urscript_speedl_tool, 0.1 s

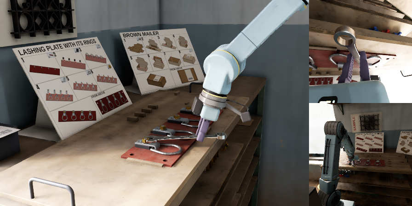R 115 320 841, -28 96 0, 0 1 -100, 16. Base. Camera 1187, 0 26 96, 100 2 0

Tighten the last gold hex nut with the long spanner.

speedl(in_tool([-0.018, 0.032, 0.007, 0.07, -0.03, 0.24]), a=5)
rq_move(255)
set_base([0.000, 0.000, 0.00])
